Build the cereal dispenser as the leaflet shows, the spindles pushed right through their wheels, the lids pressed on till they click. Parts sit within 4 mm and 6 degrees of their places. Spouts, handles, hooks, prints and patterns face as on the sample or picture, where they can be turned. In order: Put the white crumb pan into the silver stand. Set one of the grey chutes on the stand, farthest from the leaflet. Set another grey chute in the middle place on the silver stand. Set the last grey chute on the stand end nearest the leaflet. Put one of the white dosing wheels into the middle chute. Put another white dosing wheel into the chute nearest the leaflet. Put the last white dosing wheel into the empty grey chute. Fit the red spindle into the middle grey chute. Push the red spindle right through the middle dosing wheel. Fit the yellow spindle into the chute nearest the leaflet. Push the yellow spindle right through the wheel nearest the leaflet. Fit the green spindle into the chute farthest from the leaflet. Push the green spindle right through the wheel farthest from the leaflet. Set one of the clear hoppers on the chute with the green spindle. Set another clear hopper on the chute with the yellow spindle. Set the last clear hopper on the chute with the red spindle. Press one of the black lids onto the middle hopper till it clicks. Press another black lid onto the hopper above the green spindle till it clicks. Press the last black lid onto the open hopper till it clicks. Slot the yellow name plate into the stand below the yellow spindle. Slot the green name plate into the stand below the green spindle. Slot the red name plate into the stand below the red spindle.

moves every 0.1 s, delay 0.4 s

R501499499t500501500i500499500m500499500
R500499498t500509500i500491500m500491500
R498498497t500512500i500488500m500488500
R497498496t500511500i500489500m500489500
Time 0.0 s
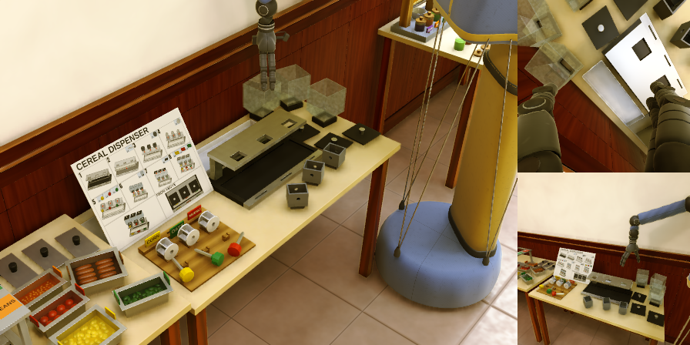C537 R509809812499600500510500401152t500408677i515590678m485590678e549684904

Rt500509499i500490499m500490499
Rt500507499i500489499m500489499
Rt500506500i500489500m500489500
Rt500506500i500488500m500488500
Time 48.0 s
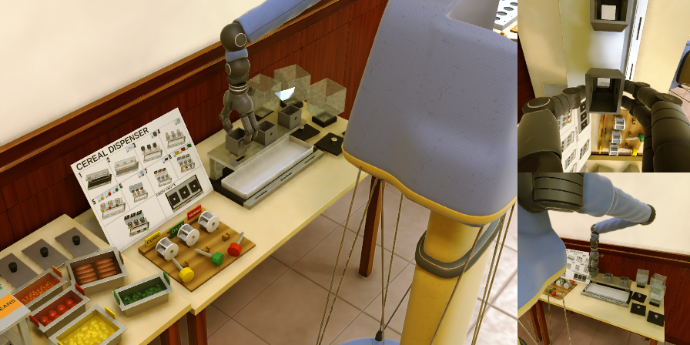C537 R485827734499600499575500434053t500462676i515537678m485537678e571701788

R501502498
R501503497501499499500
R501504497
R500504498
R501505499
R500504499
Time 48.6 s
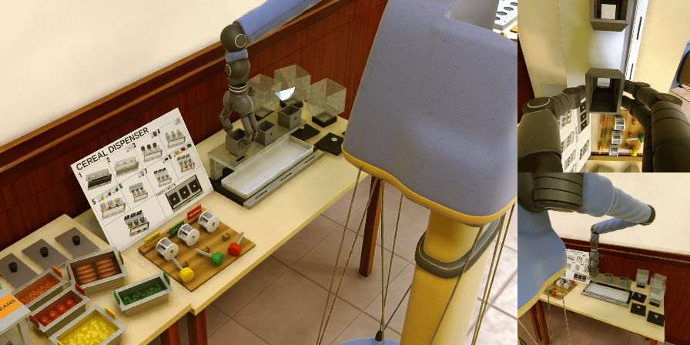C537 R485827734499600499575500434053t500462676i515537678m485537678e571702788

R500504498
R500504498
R501504498
R501504499
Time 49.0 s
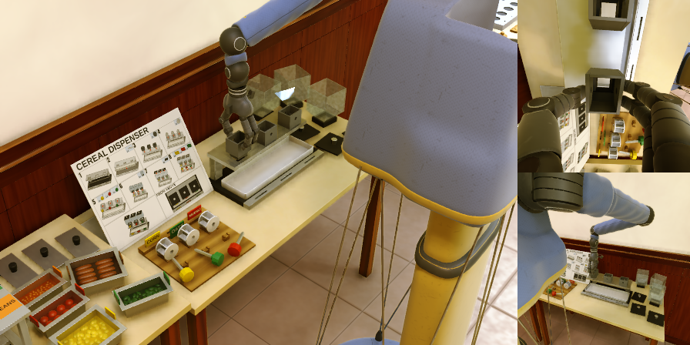C537 R485830734500600500576500435053t500462676i515537678m485537678e570703787

R500504499
R500504499
R501504498
R501503498
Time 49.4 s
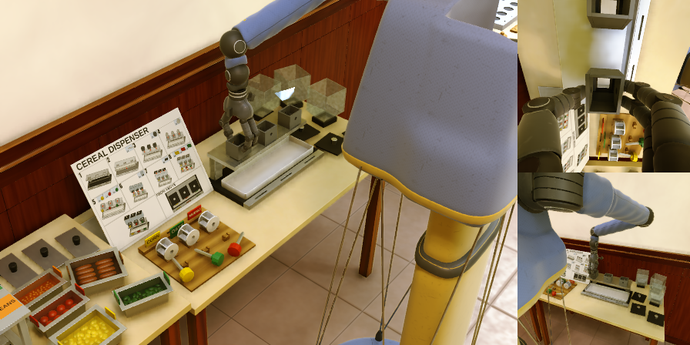C537 R485832734500600500576500435053t500462676i515537678m485537678e569704787

hold
R500499499
hold
hold
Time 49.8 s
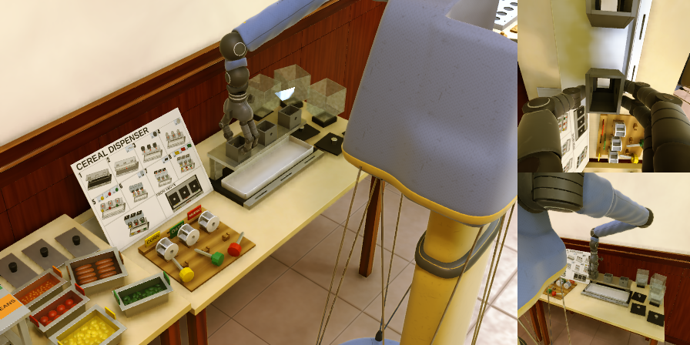C537 R485834734500600500576500435053t500462676i515537678m485537678e569706786

Rt500510498i500492499m500492499
R500498499t500499500i500499500m500499500
R500495499t500498500i500501500m500501500
R500493499t500498500i500503500m500503500
R500489499t500497500i500504500m500504500
R501486498t500493500i500508500m500508500
R501484498t500493500
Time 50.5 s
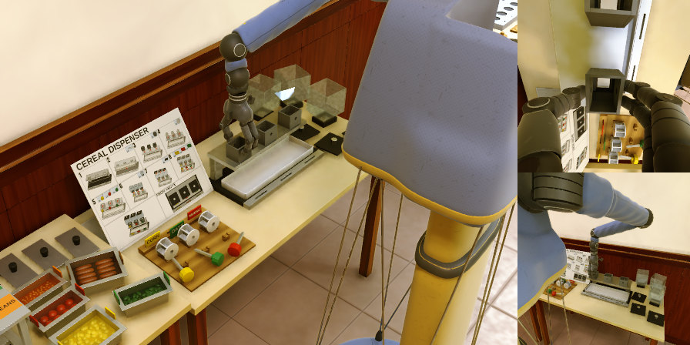C537 R485835734500600500576500435054t500461676i515538679m485538678e569706786

R500485498m500505500
R499490499
hold
hold
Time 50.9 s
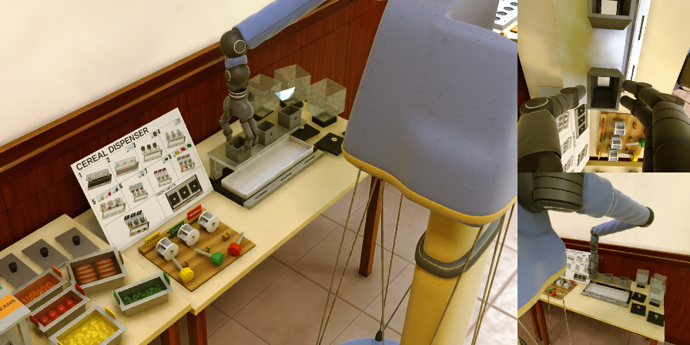C537 R485832734500600500576500435060t500458676i515541679m485541678e570704787

R498492494t500503500i500497500m500497500
R494485488t500505500i500496500m500496500
R486487475t500503500m500497500e477495488
R478496462t500506499i500495499m500495499
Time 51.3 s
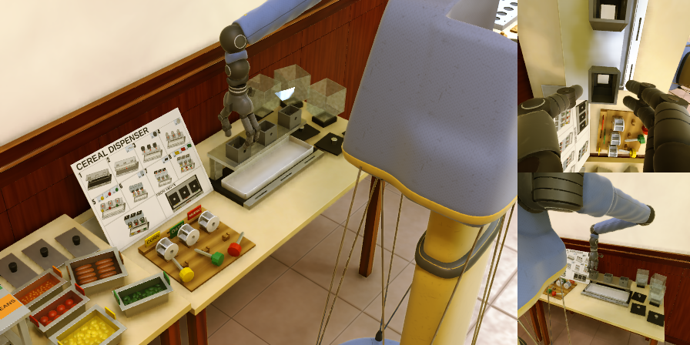C537 R485827734500600500576500435072t500452676i515547678m485546678e570702788

R473504454t500499500i500499500m500499500
R472509452500501500500
R473513453m500502500
R473515453i500501500m500501500
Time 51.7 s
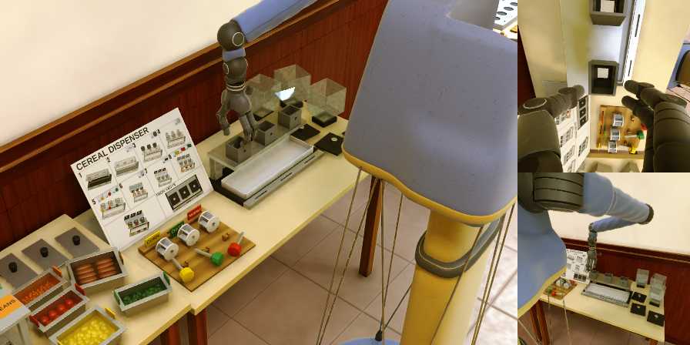C537 R483824729500600500576500435065t500456676i515544679m485544678e566700786

R474514454e465515465
R474515452500501500500e465515462
R473514453e467514461
R473514454501501501500e469515460
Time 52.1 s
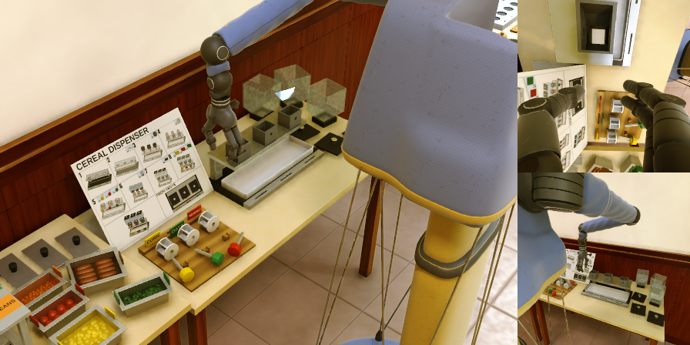C537 R471828710501600500575499434065t500456676i515543678m485542678e550705774

R473515453e470515458
R473516452e472515456
R473514454500501501500e474514456
R473514453e475514453
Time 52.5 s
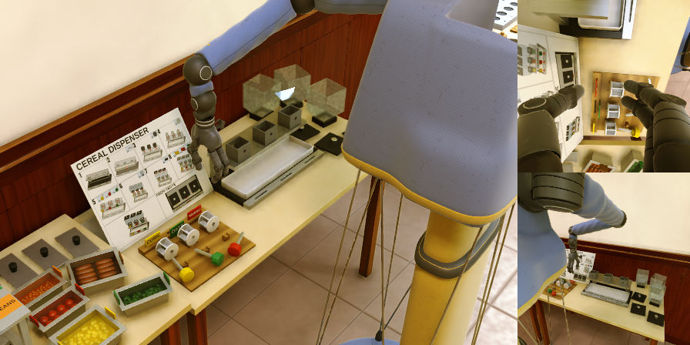C537 R462833693501600499575499433065t500455676i515543678m485543678e535711758

R473515453e477514451
R472515454e478512448
R474517454500501501500
R476517457
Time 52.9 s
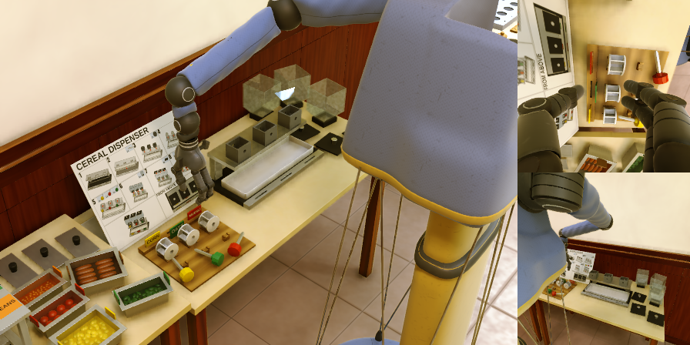C537 R449841672501600500574499432066t500455676i515543678m485543678e523717739

R481517465
R487517476
R494510489
R499503497
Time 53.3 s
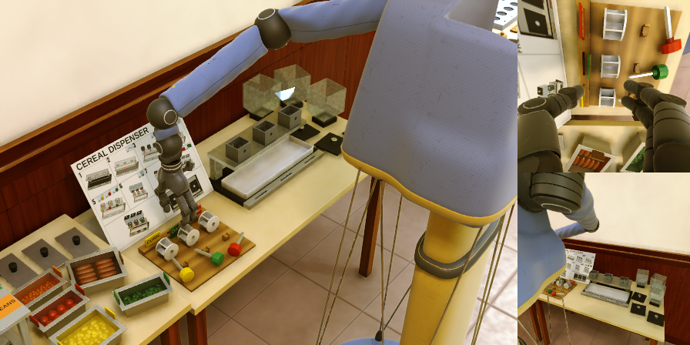C537 R439847655501600500573499432066t500455676i515543678m485543678e514722717

hold
hold
hold
hold
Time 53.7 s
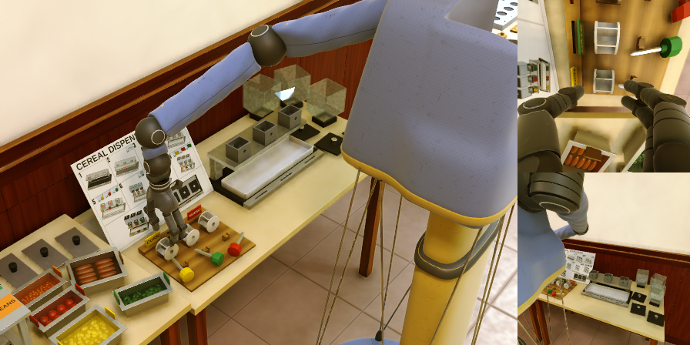C537 R431855641501600500573499431066t500455676i515543678m485543678e510727702

R501499500
R501499501
hold
hold
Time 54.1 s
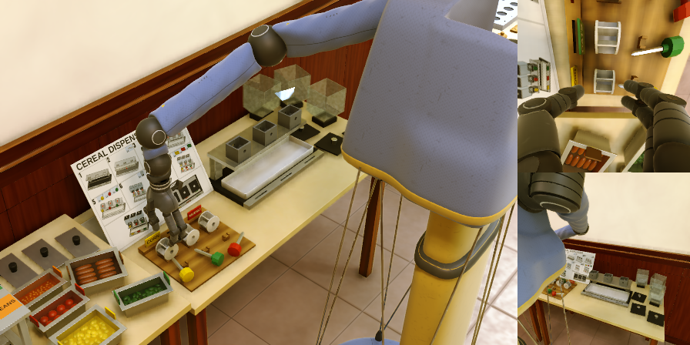C537 R431855642500600500573500432066t500455676i515543678m485543678e510727702

hold
R502508499501500500500t500505500i500495500m500495500
R502517499
R502521498i500495500m500495500
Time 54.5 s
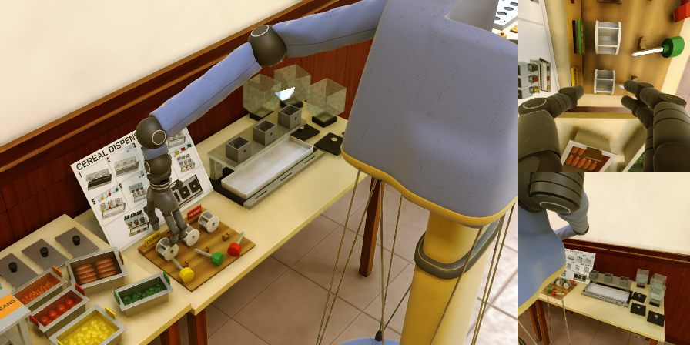C537 R431855642500600500573500432066t500455676i515543678m485543678e510727703

R501518498t500505500i500494500m500495500
R502513498t500505500i500494500m500495500
R501507500t500505500i500494500m500495500
Rt500505500i500494500m500495500
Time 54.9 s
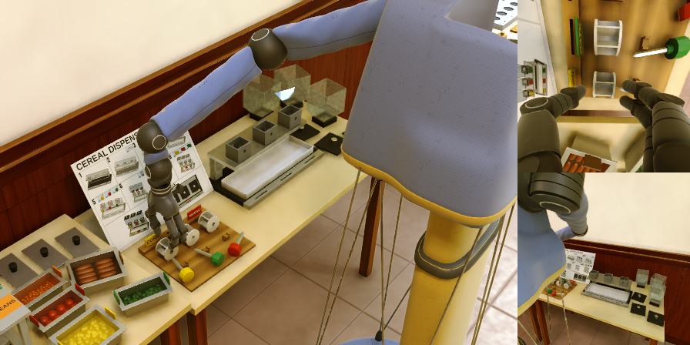C537 R431859642500600500573500432060t500458676i515540678m485540678e510729701

Rt500505500i500494500m500495500
Rt500505500i500494500m500495500
Rt500501500i500498500m500495500
R501499500m500499500
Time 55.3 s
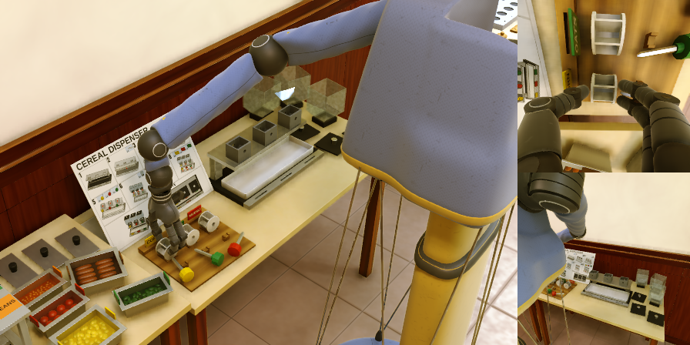C537 R431865642500600500573500432048t500464676i515534678m485535678e511732697

Rt500506498i500495498m500497499
Rt500513497i500490497m500493498
Rt500517495i500488496m500489497
R501497500t500515496
R502488500t500515496i500487497m500489497
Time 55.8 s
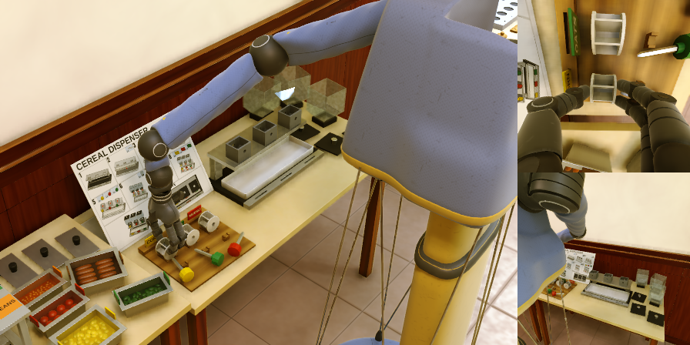C537 R431865642500600500573500432041t500466677i515530679m485530678e511732698

R503477503
R508465511
R514457520
R521457531e508475550
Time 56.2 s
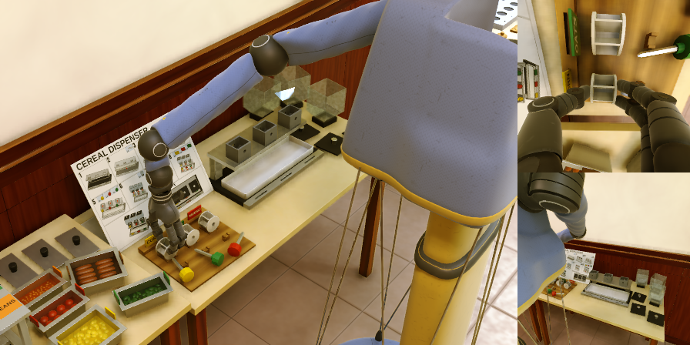C537 R431865642500600500573500431038t500469676i515529678m485529678e511732698

R526461537
R528467540500499499500
R529471541e516474549
R530474543e516467548
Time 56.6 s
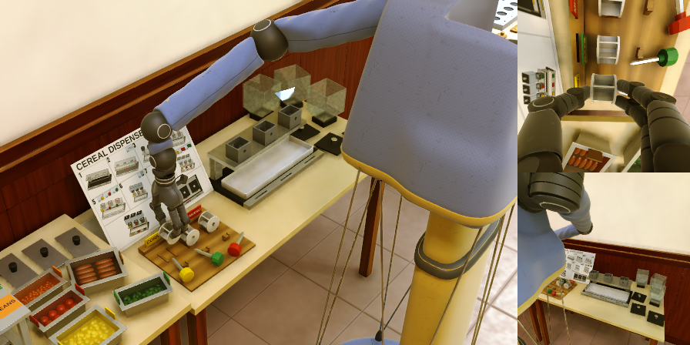C537 R435850648499600501573501431038t500469676i515529678m485529678e512726709

R530476544e520470547
R531478545
R531479545500499499500
R531481545
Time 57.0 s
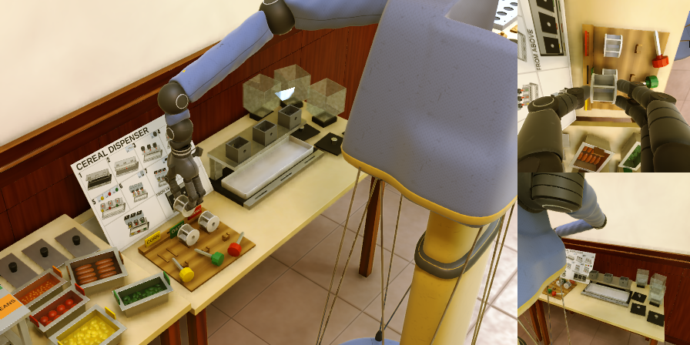C537 R446837665499600501573501432038t500469676i515529678m485529678e518715732

R531481546
R531482545499499498500
R530481543e534483536
R530481544e536483535
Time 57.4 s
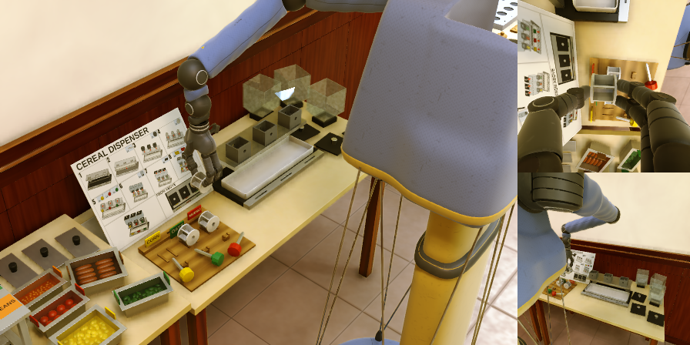C537 R459828684499600501574501433038t500469676i515529678m485529678e528705752

R531482544e538483534
R531482545
R530481544
R530482545500499499500
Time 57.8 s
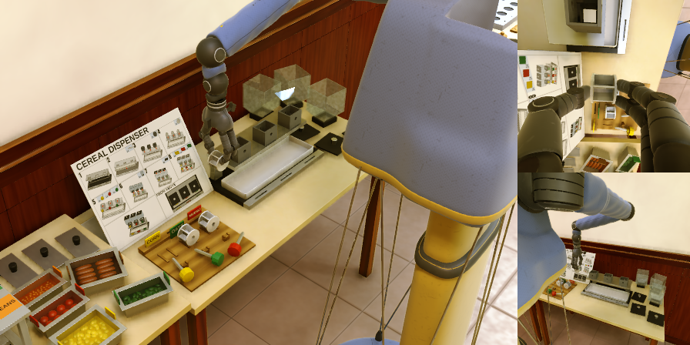C537 R471821703500600500575500434038t500469676i515529678m485529678e543698770

R530483545
R531484544e543483524
R530486545
R531489546
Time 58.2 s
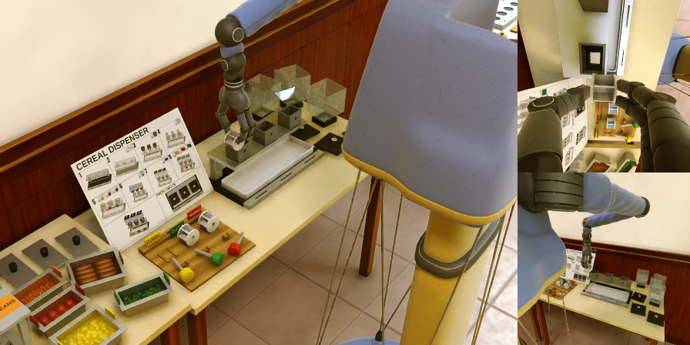C537 R484814723500600500575500434038t500469676i515529678m485529678e560691784

R532494546
R529502542501499500500
R524512535
R515520520e516508504
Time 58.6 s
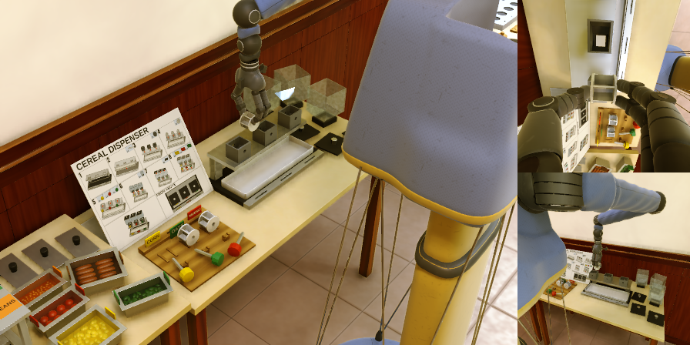C537 R495808740500600500575500434038t500469676i515529678m485529678e579684795

R507522509500500499500
R501516501
R501508499
R500501499
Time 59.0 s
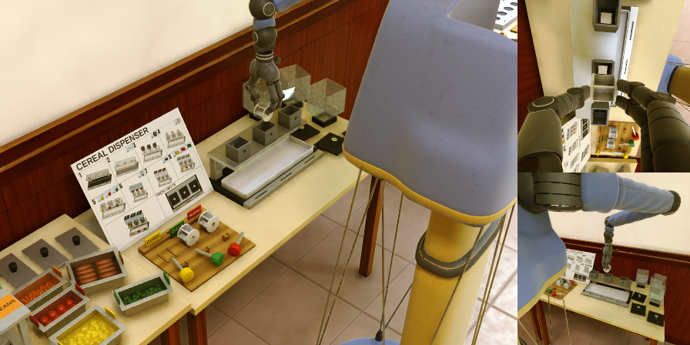C537 R508811759500600500576500435038t500469676i515529678m485529678e597684801

R501500499
hold
hold
hold
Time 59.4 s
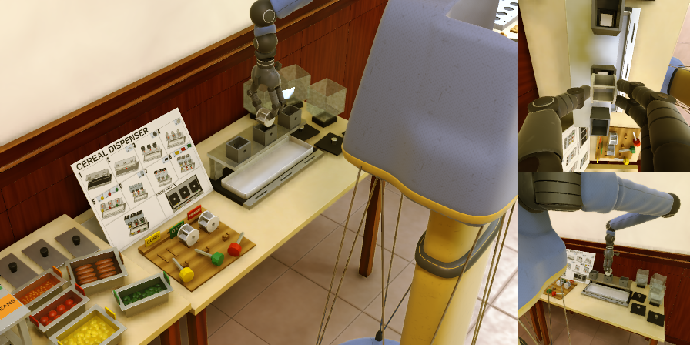C537 R509817761501600500576499435038t500469676i515529678m485529678e597687801

hold
hold
R500498498
R500498497
hold
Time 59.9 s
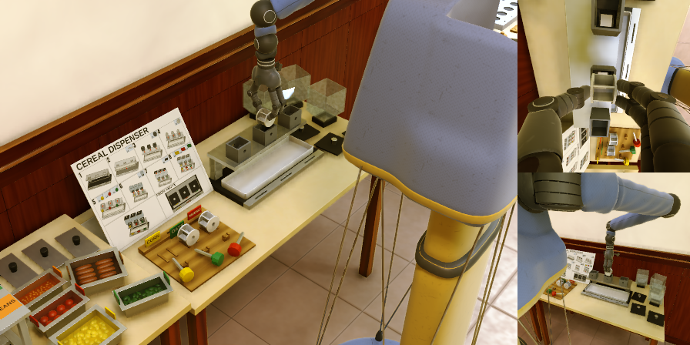C537 R509817761501600500576499435038t500469676i515529678m485529678e597687801

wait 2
R499499499
R499501500501501501500
R499502500
R500503499
R500504498
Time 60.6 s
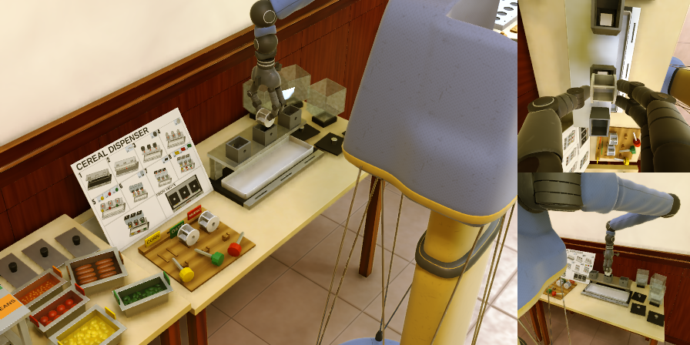C537 R509817760501600500576499435038t500469676i515529678m485529678e597687801

R500504498
R500504498
R500504498
R501504498
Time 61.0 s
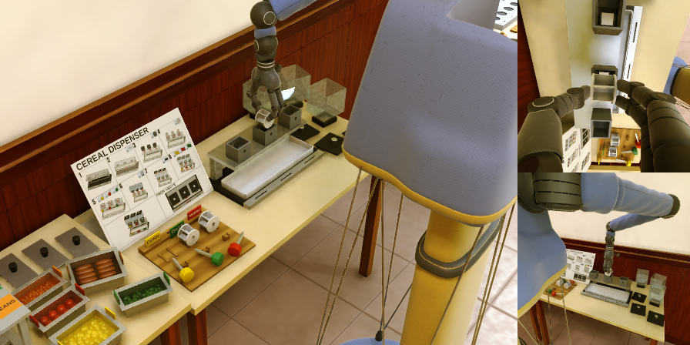C537 R508819761500600501575500434038t500469676i515529678m485529678e597688801

R500503499
R500503499
R500503499
R500504498
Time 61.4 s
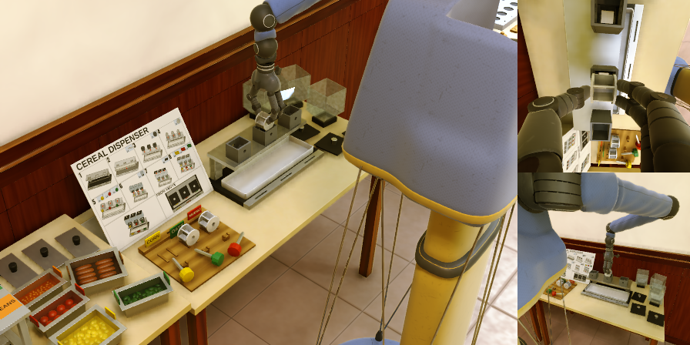C537 R508821761500600501575500434038t500469676i515529678m485529678e597690801

R500504498
R500504498
R500503499
R500503498
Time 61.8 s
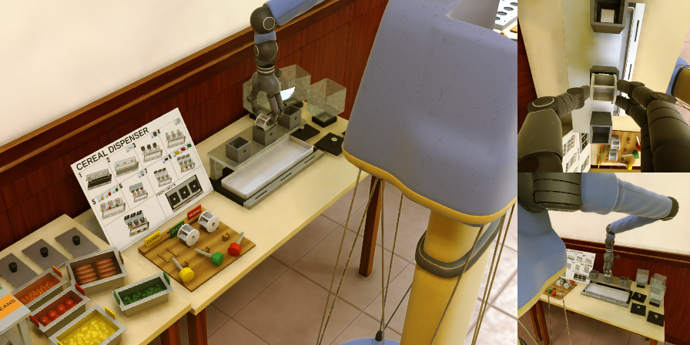C537 R508823761500600501575500434038t500469676i515529678m485529678e597691800

R500504498
R500504498
R500504499
R500502499
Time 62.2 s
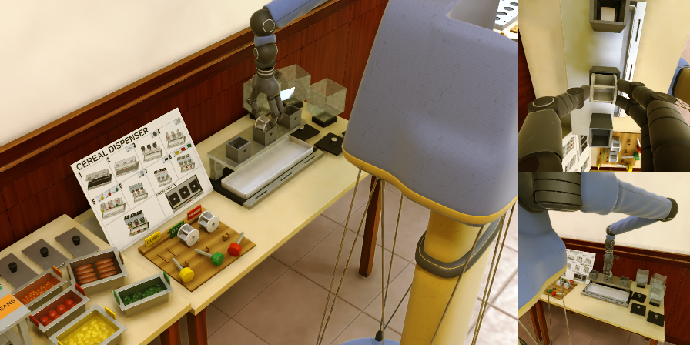C537 R508826761500600501575500434038t500469676i515529678m485529678e596692800

hold
hold
R500498498
hold
